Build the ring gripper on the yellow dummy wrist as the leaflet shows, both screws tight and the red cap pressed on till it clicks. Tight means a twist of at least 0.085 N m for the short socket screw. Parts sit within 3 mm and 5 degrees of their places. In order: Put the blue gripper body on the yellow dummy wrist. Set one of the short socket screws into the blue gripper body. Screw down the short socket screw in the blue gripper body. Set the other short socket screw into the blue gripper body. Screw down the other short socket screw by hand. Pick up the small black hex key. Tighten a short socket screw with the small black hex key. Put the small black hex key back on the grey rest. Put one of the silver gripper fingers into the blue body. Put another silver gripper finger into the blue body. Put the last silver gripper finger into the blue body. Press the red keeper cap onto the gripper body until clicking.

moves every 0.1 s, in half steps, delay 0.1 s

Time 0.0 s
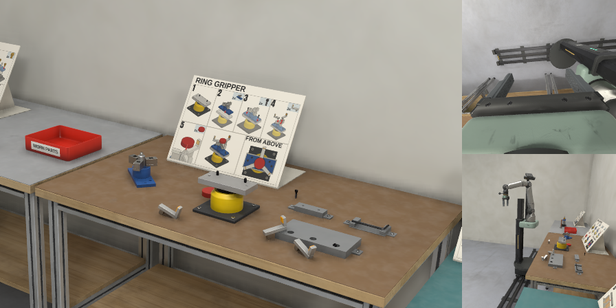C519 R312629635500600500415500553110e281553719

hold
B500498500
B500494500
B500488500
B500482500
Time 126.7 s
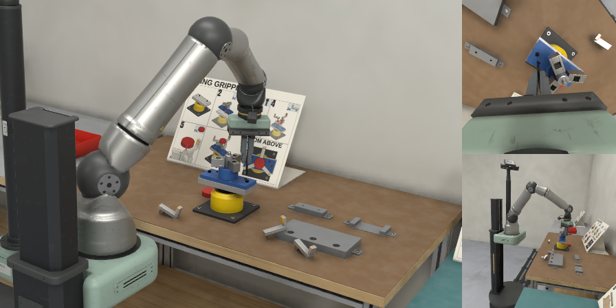C519 R519674740498600501401498486004e493574663

R501508483
R502508491
R501506496
R500506497
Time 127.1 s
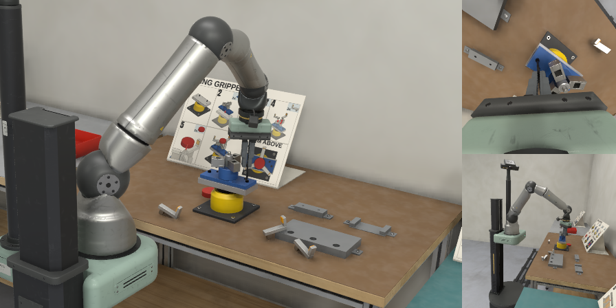C519 R519675737497600501401497486004e493574661

hold
hold
hold
R502502501
R503504503500504500500
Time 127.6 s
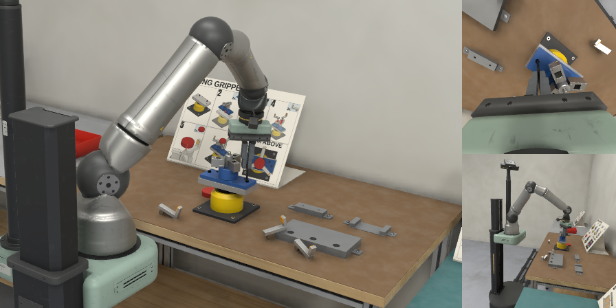C519 R519676737497600501401497486004e494575662

R502506501500506500500
R502506501500510500500
R503506500500518500500
R504506501500524500500e503502500
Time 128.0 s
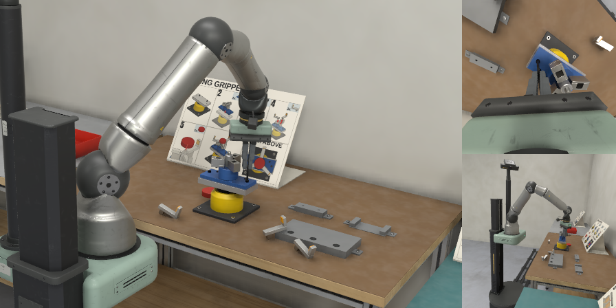C519 R520676737497600501400497495004e493575662

R504506501500526500500
R504506501502528501500
R504506501503528500500
R504506501501528498500
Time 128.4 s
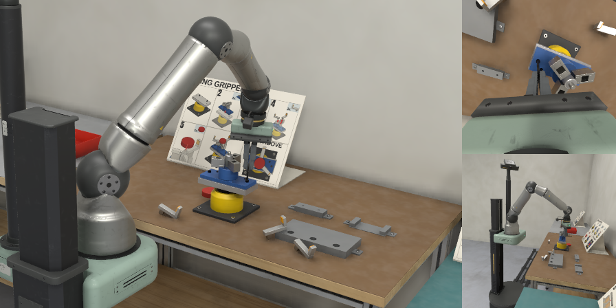C519 R521676737497600502401497515004e493574663

R503506500500528500500
R504506498502528501500
R504506498502528501500
R504506498500530500500
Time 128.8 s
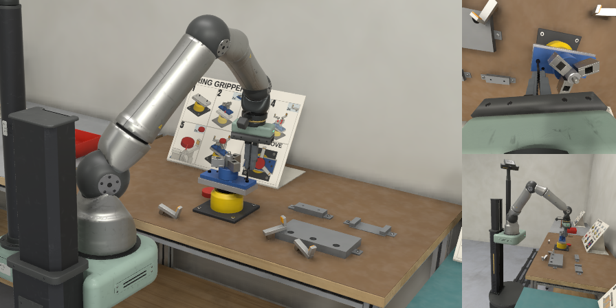C519 R522676737497600503405497532004e492574663

R504506498500530500500
R504506498500530500500
R504506498500530500500
R504506498500528500500
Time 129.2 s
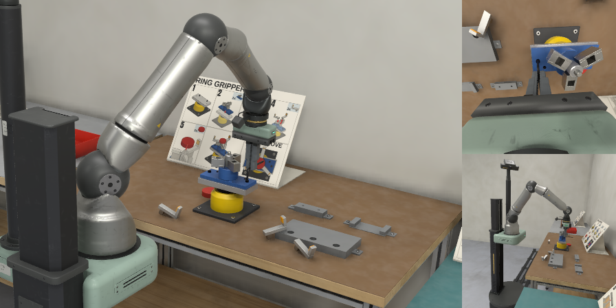C519 R523676737498600503416497553004e490573664

R504506498501522498500
R503506500501516498500
R501506498500514500500
R500500500500500500500
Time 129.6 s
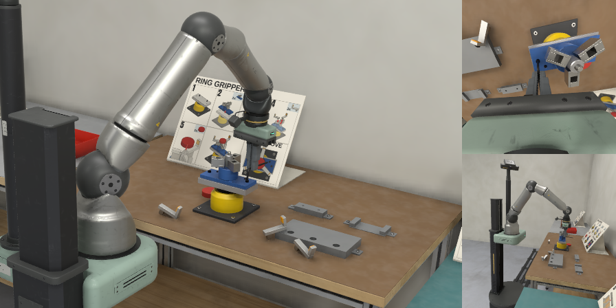C519 R523676736498600503422497563004e489572665

hold
hold
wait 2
R502500501500502500500
R502502501500508500500
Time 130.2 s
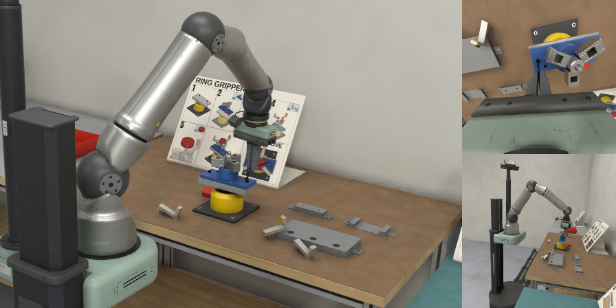C519 R523676736498600503421497561004e489572665

R503502500500516500500
R503502500501518498500
R503502500501516498500
R503502500500512500500
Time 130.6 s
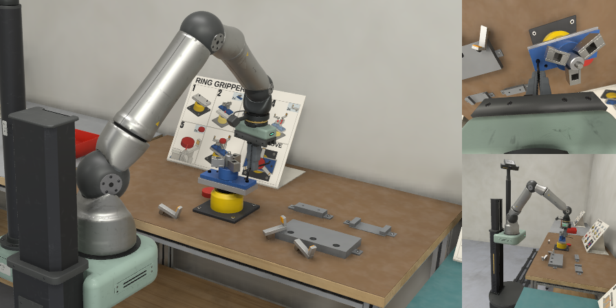C519 R524676736499600503427497568004e488572665

hold
R502502501
hold
R502502501501502498500
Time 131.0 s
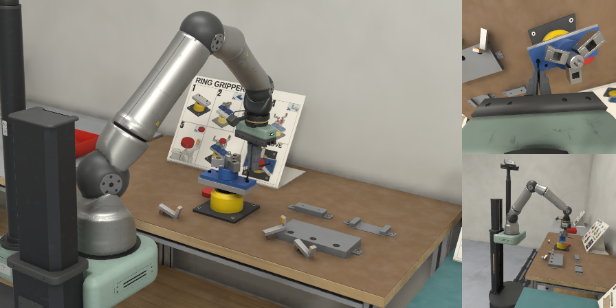C519 R524676736498600503429497570004e488572665

R500502503501496498500
R500502503501490498500
R499500504501486498500
R497500503501486498500
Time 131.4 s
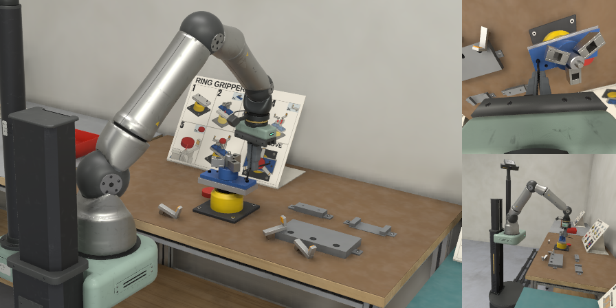C519 R524676736498600503425497566004e488572665

R500496503503490500500
R502490501502492501500
R510486498501490498500
R526488493504484495500
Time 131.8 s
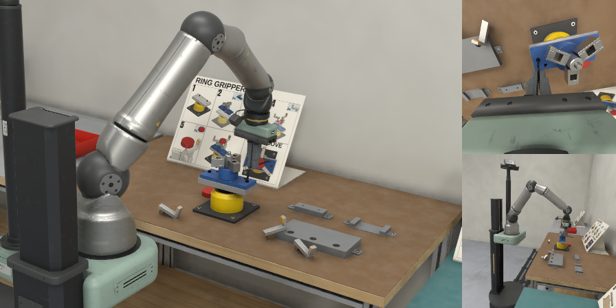C519 R525675736499600504420497560004e488572664

R558502485508468493500
R586518479510454490500
R603528475513446484500
R607528473512442482500
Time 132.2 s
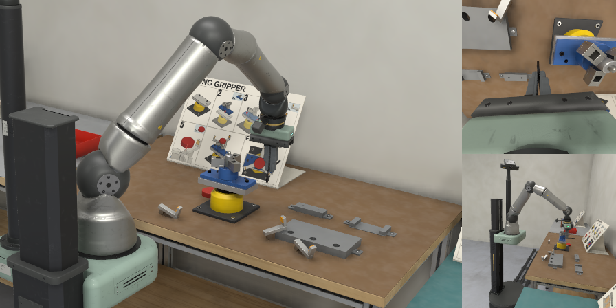C519 R542677732504599511405500531004e496576658

R609526473512440479500e560540454
R609528473510442478500
R608528471509442476500
R607526473507442475500
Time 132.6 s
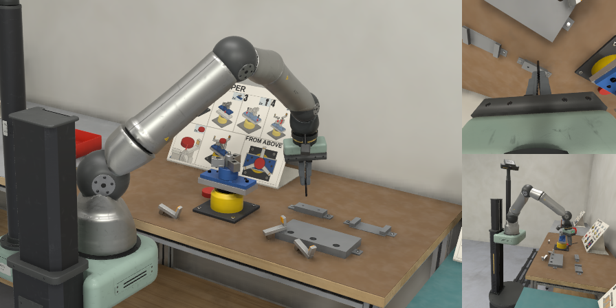C519 R566683726512597522402515487004e509586649

R609526473507442472500
R609526473505444471500
R609528473504444470500
R607528473504446470500
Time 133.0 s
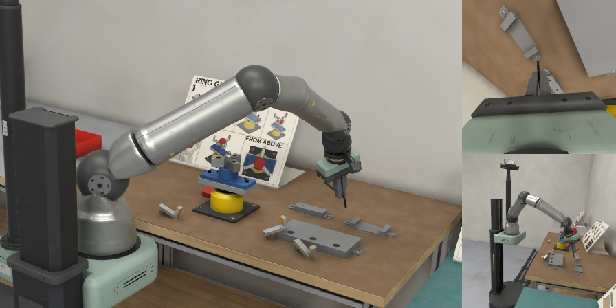C519 R590689720520592533422535449004e521600639

R604528473502450468500
R593530477501454470500
R563532486502468478500
R532530492502486488500
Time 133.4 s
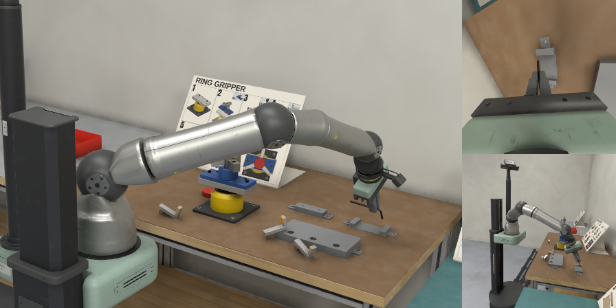C519 R609696715525587542451549428004e529618634

R508524499499494494500
R500520500
R495514493
R493512489
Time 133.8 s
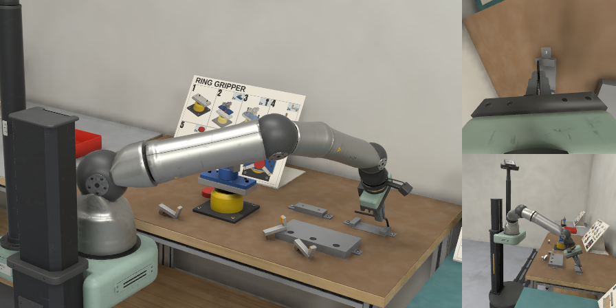C519 R610700714527586543454550427004e529620633

R492516488
R492520488
R493522489
R495522493
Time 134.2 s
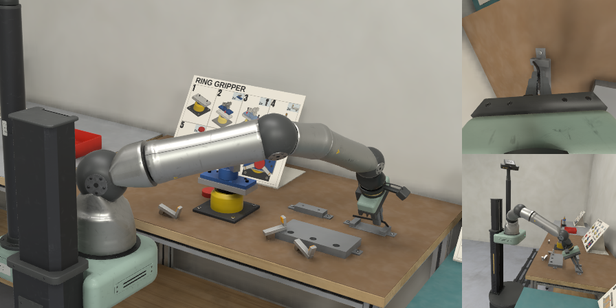C519 R609703712527586543454550427005e529620631

R498522499e504516498
R500518503
R500514503
R500508503
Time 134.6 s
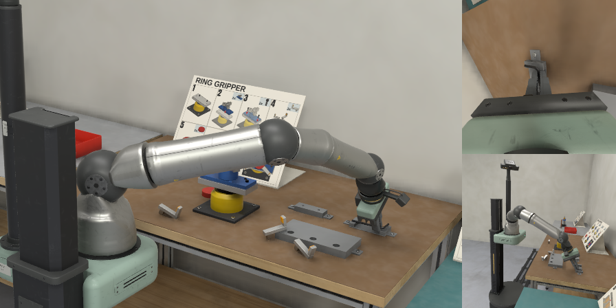C519 R609706712526587543454550427004e530623631

hold
hold
hold
R500504500498500499510
R500504500498500499509
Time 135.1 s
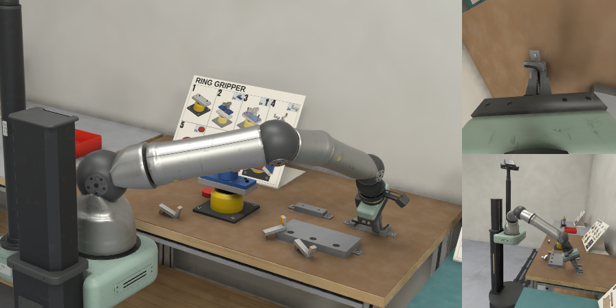C519 R609706712526587543454550427004e530623631

hold
R499498502500500500500
hold
hold
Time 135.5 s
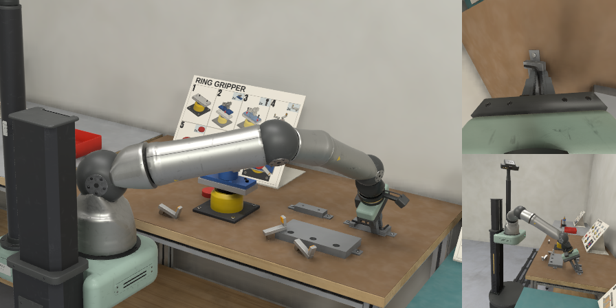C519 R609707712526587542454550427013e530623631

hold
R496486492
R490470484
R473460476499504507500
R454464468497506516519
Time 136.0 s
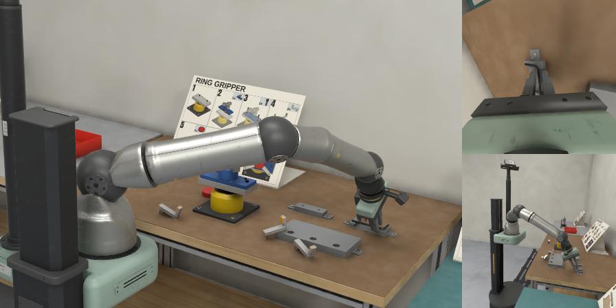C519 R608704710527587542454550427013e529620629

R431474455497510523500
R416484442496514530500
R410490440495514532500
R407494440495514532500
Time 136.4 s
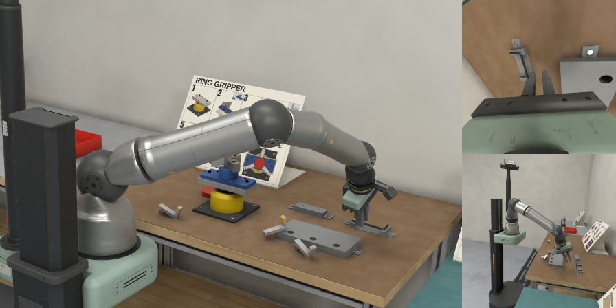C519 R591697699513592538439538431014e522605618

R404494441492514532500e472464455
R405494439492514532500
R410494443491514531500
R416494448492514529500
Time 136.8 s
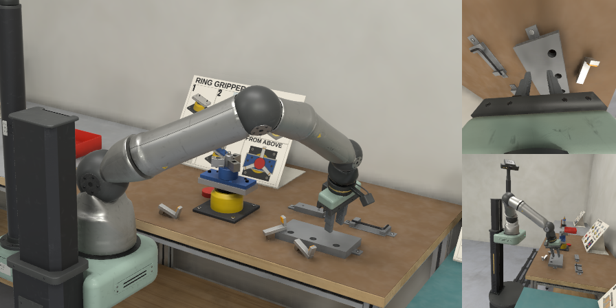C519 R573696687498594533426521436032e517599611

R430494456493512525500
R448496466493508518500
R466498478496504512500
R480498486498502509500
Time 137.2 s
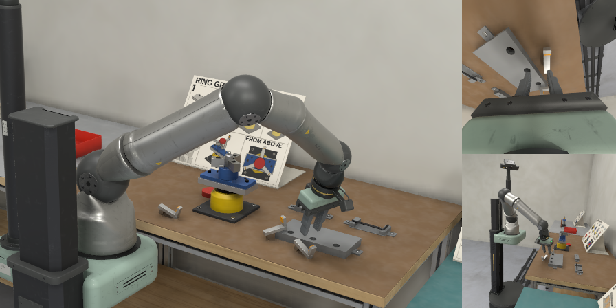C519 R557695677484595528418503442032e511593605

R489498494498502506500
R494500498
R497500497
hold
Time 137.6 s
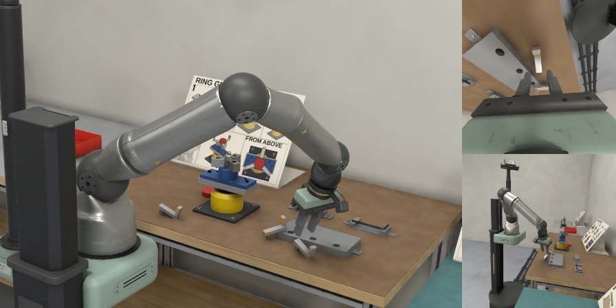C519 R555695676481594527418500443032e511592605

R500500500
hold
hold
R499516507
R498532512500498500500
